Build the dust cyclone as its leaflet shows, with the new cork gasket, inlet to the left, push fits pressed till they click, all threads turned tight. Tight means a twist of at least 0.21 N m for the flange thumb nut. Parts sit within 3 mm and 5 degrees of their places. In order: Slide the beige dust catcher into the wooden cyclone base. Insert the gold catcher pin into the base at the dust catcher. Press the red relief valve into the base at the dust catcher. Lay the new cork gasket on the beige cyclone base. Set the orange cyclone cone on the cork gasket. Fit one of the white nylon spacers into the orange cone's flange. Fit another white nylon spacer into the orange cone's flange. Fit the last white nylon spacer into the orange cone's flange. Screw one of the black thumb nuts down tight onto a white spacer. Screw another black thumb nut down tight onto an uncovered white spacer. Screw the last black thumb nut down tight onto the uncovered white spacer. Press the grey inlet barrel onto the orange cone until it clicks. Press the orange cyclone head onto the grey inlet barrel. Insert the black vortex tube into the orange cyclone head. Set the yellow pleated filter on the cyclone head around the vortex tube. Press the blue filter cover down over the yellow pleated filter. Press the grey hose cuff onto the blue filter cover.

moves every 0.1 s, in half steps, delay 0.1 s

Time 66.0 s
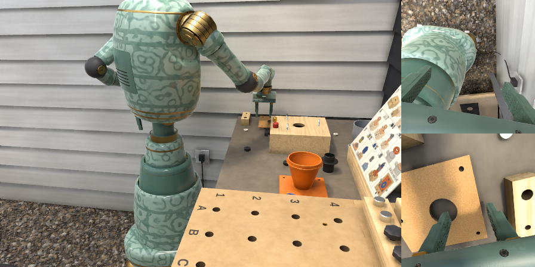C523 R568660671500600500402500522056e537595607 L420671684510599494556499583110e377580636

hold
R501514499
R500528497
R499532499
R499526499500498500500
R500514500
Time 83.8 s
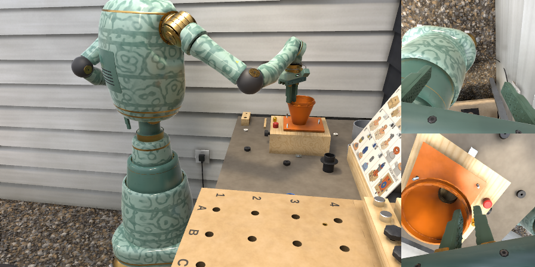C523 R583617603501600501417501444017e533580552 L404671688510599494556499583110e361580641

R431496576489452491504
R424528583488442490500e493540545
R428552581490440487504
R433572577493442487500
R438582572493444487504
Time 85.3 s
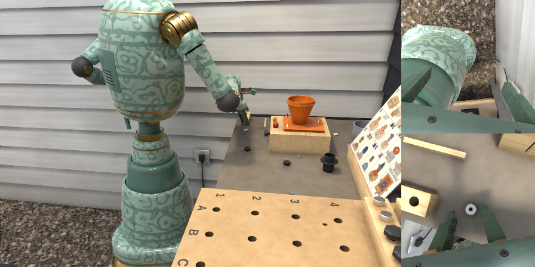C523 R543662653533594510530500405037e515604576 L404671688510599494556499583110e361580641

hold
hold
hold
R501502499
R501506499501500501500
R503508497
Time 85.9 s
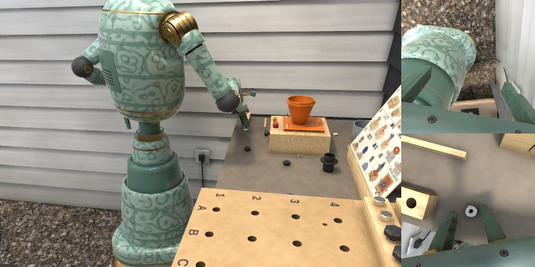C523 R543663653533594510530500405037e515604576 L404671688510599494556499583110e361580641

R503508497
R501510499
R501510499
R500510500
R500510500
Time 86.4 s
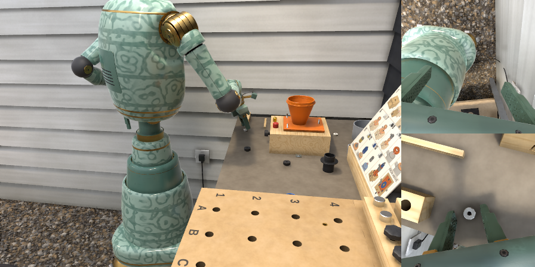C523 R543666652532594511530501405037e516604576 L404671688510599494556499583110e361580641

R500510500
R500508500
R500508500
R500508500
R499508499
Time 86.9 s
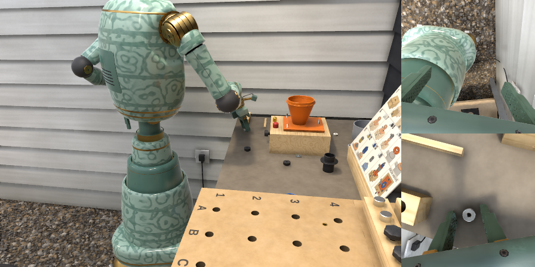C523 R544668652532594511530501405037e515605576 L404671688510599494556499583110e361580641

R500508500
R499508501
R500500500
hold
hold
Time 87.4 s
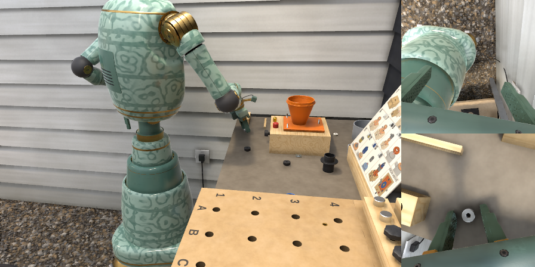C523 R543669652533594511530500405037e515605576 L404671688510599494556499583110e361580641

hold
hold
hold
R499500501500500500462
hold
hold
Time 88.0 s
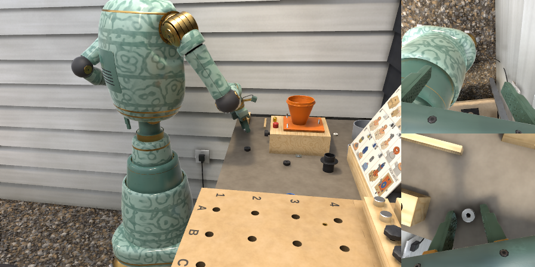C523 R543669652533594511530500405032e515605576 L404671688510599494556499583110e361580641

hold
hold
hold
R507476496500504500500
R516450491500514500500
R537436479499538501500
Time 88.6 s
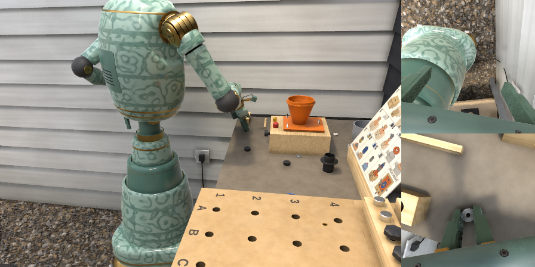C523 R544666652533594510528501404017e516604576 L404671688510599494556499583110e361580641

R560430465499560501500
R575422457499574501500
R581414454499580501500
R582412453497584500500
R581416454497584500500
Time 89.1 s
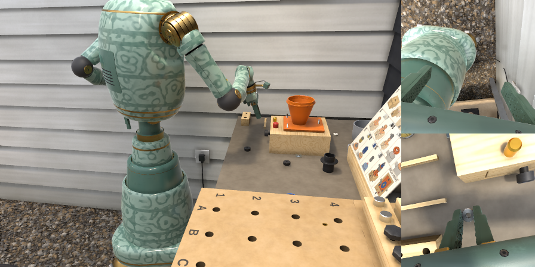C523 R560647643533594493475501403017e517604580 L404671688510599494556499583110e361580641

R582432453497582500500e509488574
R582452453499576501500
R573476458499566501500
R560496465497552500500
R542512474499532499500
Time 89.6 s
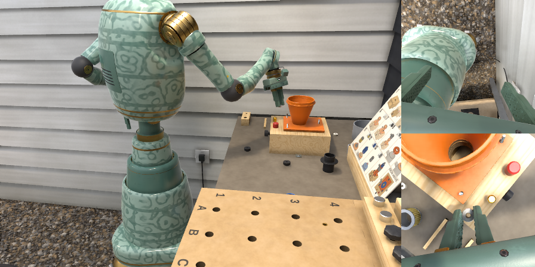C523 R580632631519594473418500442017e522599596 L404671688510599494556499583110e361580641

R522522482
R509520489501504499500
R503514494500502500500
hold
hold
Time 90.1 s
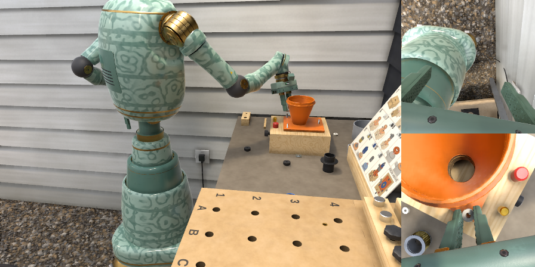C523 R587636626515594470411500455017e526596595 L404670688510599494556499583110e361580641

hold
hold
R499502499
R497506500
R496508498
R497508500
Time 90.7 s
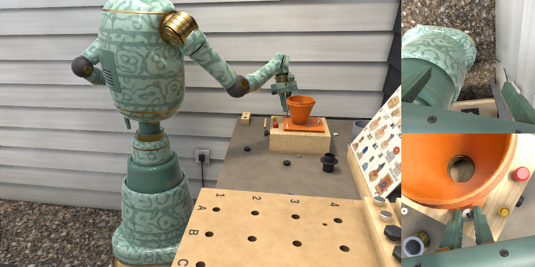C523 R586637626515594469411500455017e526596595 L404671688510599494556499583110e361580641

R500508500
R500508500
R500506500
R500508500
R500510500
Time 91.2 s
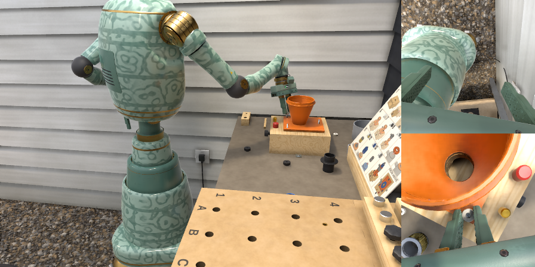C523 R586640626515594469411500455017e526596594 L404671688510599494556499583110e361580641

R500510500
R499510501
R499510501
R500510500501502499500
R500510500
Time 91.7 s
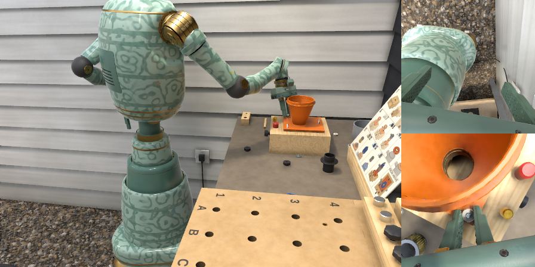C523 R586643626515594469411500455017e526596593 L404671688510599494556499583110e361580641

R499508499500500500500
hold
hold
R500500500500500500500
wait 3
R500500500500500500513
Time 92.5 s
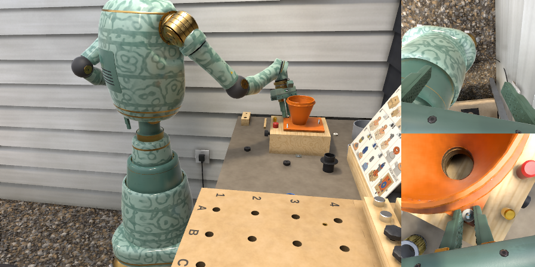C523 R586644626516594469410500455017e526596593 L404671688510599494556499583110e361580641

hold
hold
hold
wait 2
R485484495500502500500
R468470486500508500500
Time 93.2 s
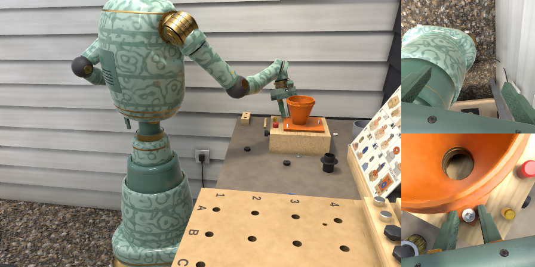C523 R586643626516594469410500456030e526596593 L404671688510599494556499583110e361580641

R443470460497516500500
R423478435496522498504e406560508
R492494497500502500504 B500500500
hold
R494494500500500500500
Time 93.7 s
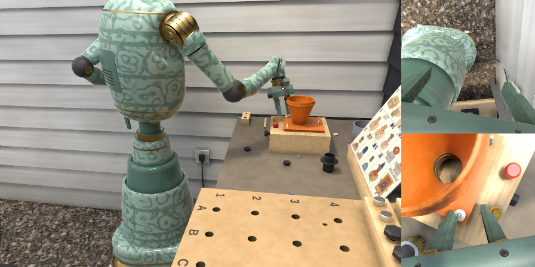C523 R582640625516594470409502460037e522600592 L404670688510599494556499583110e361580641

hold
hold
R494496500
R497496500
R499498501
R501498501
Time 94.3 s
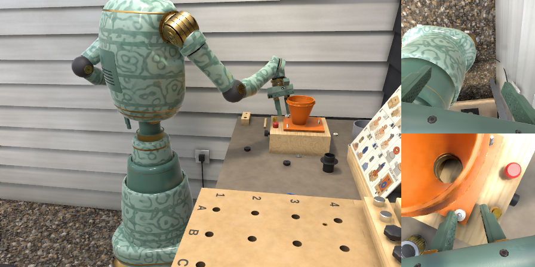C523 R582640625516594470409502459037e522600592 L404670688510599494556499583110e361580641

R499492501
R494474505500502500500
R483460499499506501500
R461466476497512500500
R443480452496516498500e408546551
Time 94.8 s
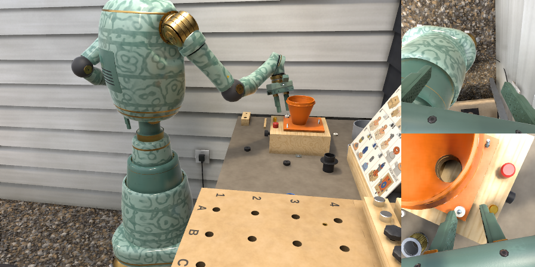C523 R581636626515594470408502461036e521600595 L404671688510599494556499583110e361580641

R428486433496520498500e380544574 L499500499
R415486418493524501500e377530574
R419486420491524503500e405516551
R452492449493516501500e451506524
hold
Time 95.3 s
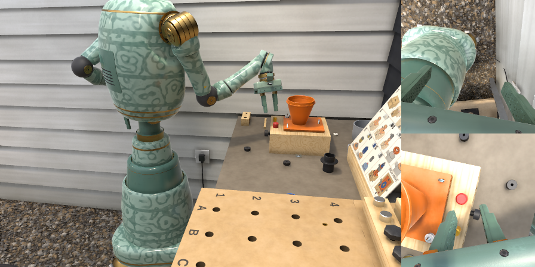C523 R561630608509593465402502479036e493610610 L404671688510599494556499583110e361580641

hold
hold
hold
hold
R504496469
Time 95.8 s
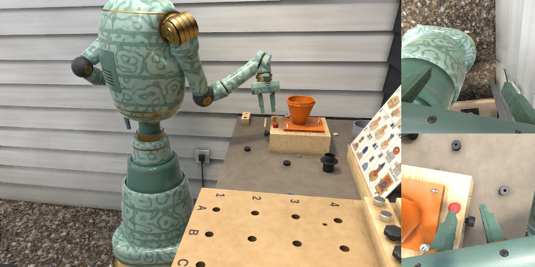C523 R561630607509593464402502480036e493610611 L404671688510599494556499583110e361580641

R509494434e505504485
R516492403e509504480
R518488385e516504476
R518486373e523502472
R519486372e531500466
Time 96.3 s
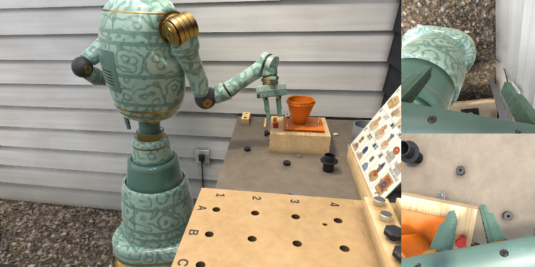C523 R564628581508593464402501480036e496611605 L404671688510599494556499583110e361580641

R519486375
R519486372
R517486369
R512486373
R497488374
